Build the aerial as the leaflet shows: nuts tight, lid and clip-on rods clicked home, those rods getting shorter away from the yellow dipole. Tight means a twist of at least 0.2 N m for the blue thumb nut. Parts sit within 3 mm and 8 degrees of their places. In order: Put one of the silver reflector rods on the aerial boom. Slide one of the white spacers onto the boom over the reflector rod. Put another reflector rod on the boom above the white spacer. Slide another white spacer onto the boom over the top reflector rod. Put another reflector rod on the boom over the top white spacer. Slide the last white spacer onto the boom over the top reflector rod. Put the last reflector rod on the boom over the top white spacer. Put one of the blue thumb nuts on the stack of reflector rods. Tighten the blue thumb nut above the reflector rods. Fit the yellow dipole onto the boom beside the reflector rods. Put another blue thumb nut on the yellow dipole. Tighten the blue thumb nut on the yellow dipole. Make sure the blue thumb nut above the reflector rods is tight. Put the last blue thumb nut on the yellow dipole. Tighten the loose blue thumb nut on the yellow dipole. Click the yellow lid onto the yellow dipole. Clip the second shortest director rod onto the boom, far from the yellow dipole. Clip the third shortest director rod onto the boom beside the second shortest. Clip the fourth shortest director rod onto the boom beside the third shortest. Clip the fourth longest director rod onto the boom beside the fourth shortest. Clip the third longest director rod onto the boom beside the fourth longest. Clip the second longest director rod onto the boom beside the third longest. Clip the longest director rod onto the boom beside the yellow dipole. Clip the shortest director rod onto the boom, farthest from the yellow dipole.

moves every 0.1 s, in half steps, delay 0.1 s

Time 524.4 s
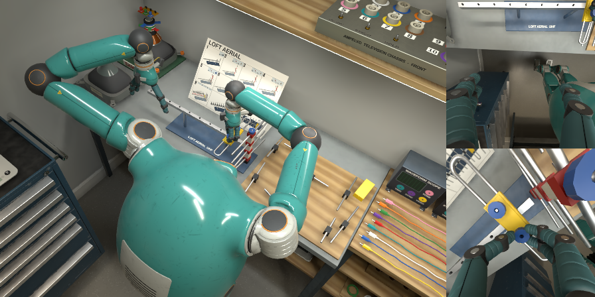C552 R523759471501600501520501402015t500484644i512514645m488516646e576702419 L450713470501600501580500440126t500575645i512426647m488426647e382672442

R502500498500612500500
R502500500498610500500
R502500500498612500500e500496500
R502500498500612500500
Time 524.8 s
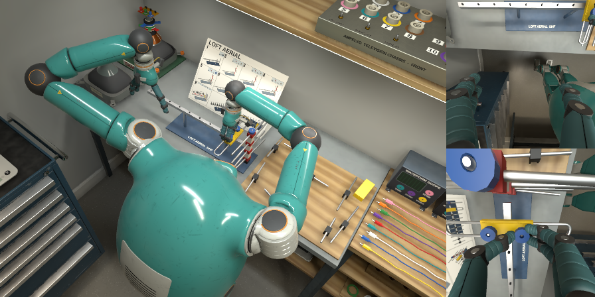C552 R524759471501600500441501419014t500484644i512514645m488516646e576702419 L450713470501600501580500440126t500575645i512426647m488426647e382672442

R502500498500610500500t500527486i500482492
R502500498500610500500
R502500498500612500500t500526487m500477490e500496500
R500500500500612500500
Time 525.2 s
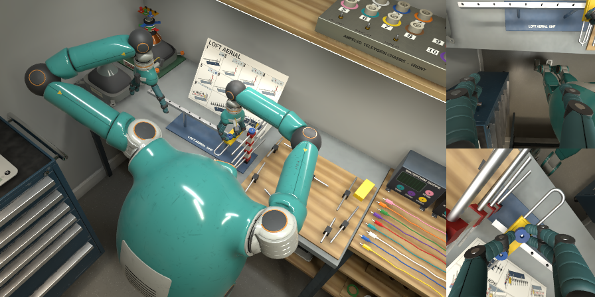C552 R524759471500600500401500488014t500484644i512515645m488517646e576702419 L450713470501600501580500440126t500575645i512426647m488426647e382672442

R500500500498612500500
R502500500498612500500
R502500500498612500500t500525488i500483493m500478491e502496500
R500500500500610498500
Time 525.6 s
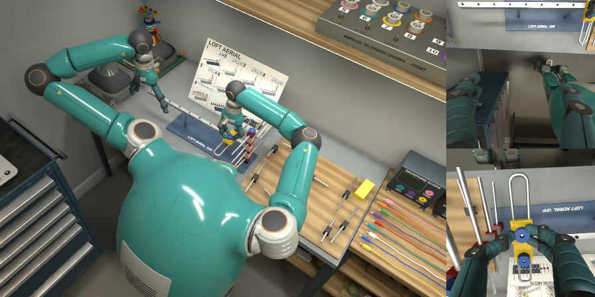C552 R524759471500600499424500566015t500484644i512515645m488517646e576702419 L450713470501600501580500440126t500575645i512426647m488426647e382672442

R502500500500610498500
R502500500500612500500t500524488m500479491
R502500500500612500500i500484493e502496498
R502500500498612500500t500523489
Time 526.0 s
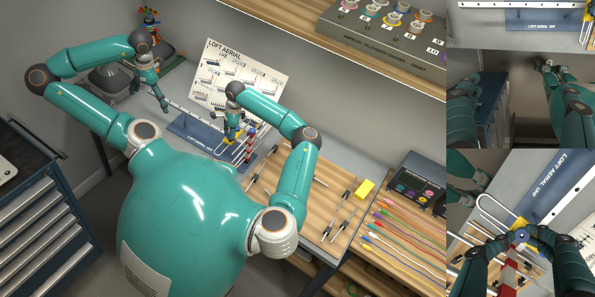C552 R523759470500600500497500600015t500484645i512515645m488517646e577702418 L450713470501600501580500440126t500575645i512426647m488426647e382672442

R502500500498612500500m500480491
R502500500498612500500
R502500500500610500500e502494500
R502500500500610500500
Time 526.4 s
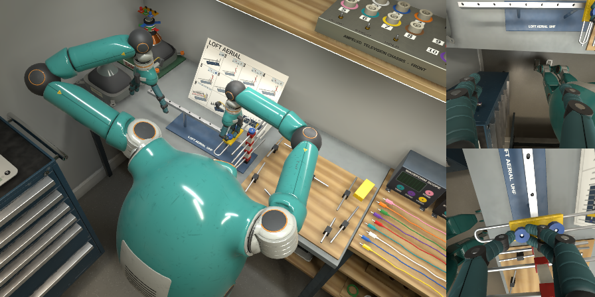C552 R523759471499600500572501569015t500484645i512515645m488516646e576702418 L450713470501600501580500440126t500575645i512426647m488426647e382672442

R502500500498612500500t500522489i500485494m500481492
R502500500498612500500
R502500500500612500500e500496500
R502500498500586500500
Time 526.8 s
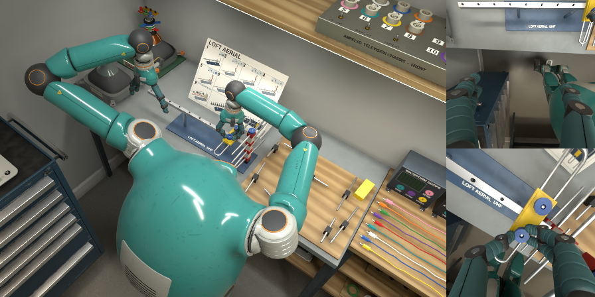C552 R523759471499600500600501494015t500484645i512515645m488516646e576701419 L450713470501600501580500440126t500575645i512426647m488426647e382672442

R502500498498542500500
hold
hold
Rt500518492i500489496m500485494
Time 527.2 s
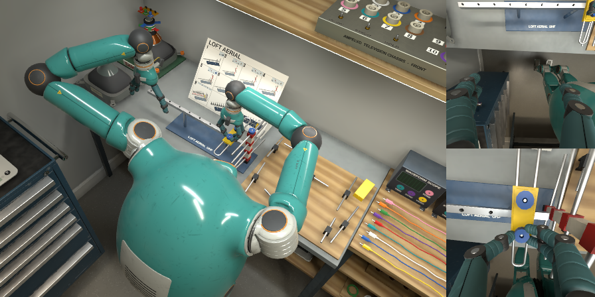C552 R523759471499600500590501456015t500484645i512514645m488516646e576701419 L450713470501600501580500440126t500575645i512426647m488426647e382672442

Rt500506498i500496499m500495499
Rt500499500i500501500m500501500
Rt500498500i500502500m500502500
Rt500498500i500504500m500503500
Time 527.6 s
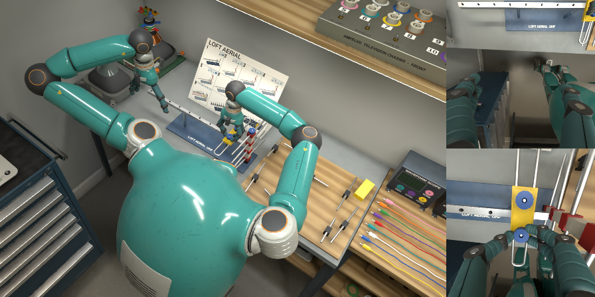C552 R523759471499600500590501456018t500481645i512515646m488517646e576701418 L450713470501600501580500440126t500575645i512426647m488426647e382672442

Rt500497500i500504500m500504500
Rt500495499i500506500m500505500
Rt500495500i500505501
Rt500497500i500504501
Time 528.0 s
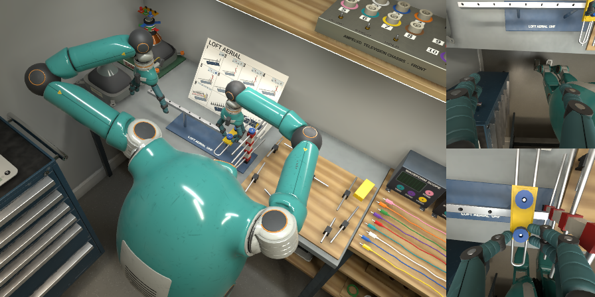C552 R523759471499600500590501456027t500477645i512520646m488521646e576701418 L450713470501600501580500440126t500575645i512426647m488426647e382672442

hold
R500500500502492500500m500501500
R500500500502454500500i500501500
R500500500500414500500
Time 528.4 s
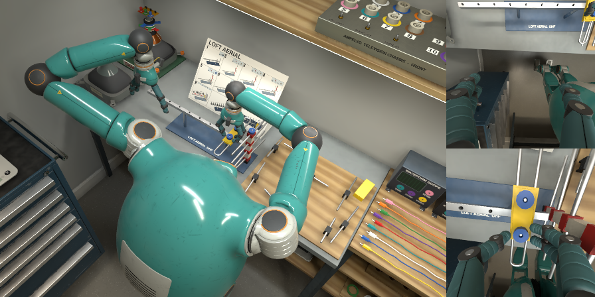C552 R523759471499600501593501463031t500475645i512523646m488523646e577701418 L450713470501600501580500440126t500575645i512426647m488426647e382672442

R500500498500394500500
R500500498500390500500e502496500
R500500498500390500500
R500500498502390500500
